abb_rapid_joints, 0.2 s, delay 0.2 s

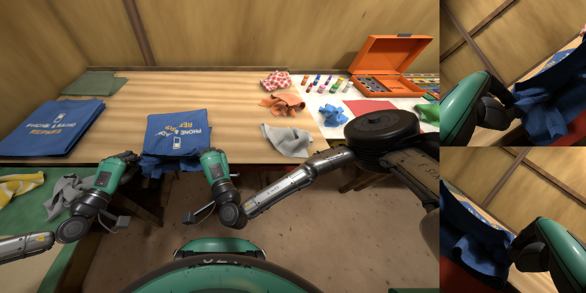R joints 82 22 -126 124 -30 -92 114, 402 53 866, 68 24 -69, 65 23 72, 0, tips 18 54 119, 16 60 126, 4 47 121, -12 50 122, -27 52 109. L joints 76 96 -129 135 -72 -53 134, 386 277 864, 71 -11 -70, -69 11 -71, 0, tips 15 -43 122, 16 -58 126, 4 -57 126, -12 -50 121, -27 -52 109. Torso joints 248. Base. Head 0 46. Camera 129 0 1292, 61 0 -79, 0 -100 0
T_ROB_R: MoveAbsJ [81.5,21.9,-126.3,123.5,-29.9,-92.1,114.2], vmax, fine, tool0;
T_ROB_R: g_MoveTo 0.0;
T_ROB_R: Set_thumb [18.5,53.8,119.4];
T_ROB_R: Set_index [15.5,60.3,126.1];
T_ROB_R: Set_middle [4.1,47.1,121.4];
T_ROB_R: Set_ring [-12.4,50.0,121.7];
T_ROB_R: Set_little [-27.5,52.4,109.1];
T_ROB_L: MoveAbsJ [75.9,95.7,-128.5,134.9,-72.3,-53.5,134.4], vmax, fine, tool0;
T_ROB_L: g_MoveTo 0.0;
T_ROB_L: Set_thumb [15.1,-43.4,122.1];
T_ROB_L: Set_index [16.0,-58.5,125.9];
T_ROB_L: Set_middle [3.8,-57.3,125.7];
T_ROB_L: Set_ring [-12.3,-49.8,121.3];
T_ROB_L: Set_little [-27.4,-51.7,109.4];
Set_torso [247.8];
Set_base [0.0,0.0,0.0];
Set_head [0.0,45.7];

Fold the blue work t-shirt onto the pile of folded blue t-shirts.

T_ROB_R: MoveAbsJ [81.4,21.8,-126.5,124.1,-30.2,-92.9,113.9], vmax, fine, tool0;
T_ROB_R: Set_thumb [19.8,72.0,107.9];
T_ROB_R: Set_index [19.4,36.2,116.9];
T_ROB_R: Set_middle [4.2,46.5,121.1];
T_ROB_R: Set_ring [-12.4,49.4,121.7];
T_ROB_R: Set_little [-27.5,51.4,109.1];
T_ROB_L: MoveAbsJ [75.7,96.3,-128.7,135.4,-73.1,-53.7,134.5], vmax, fine, tool0;
T_ROB_L: Set_thumb [19.1,-70.3,107.6];
T_ROB_L: Set_index [19.9,-36.3,116.7];
T_ROB_L: Set_middle [4.5,-47.0,120.8];
T_ROB_L: Set_ring [-12.3,-50.2,121.4];
Set_base [-0.8,0.4,0.0];
Set_head [0.0,45.6];
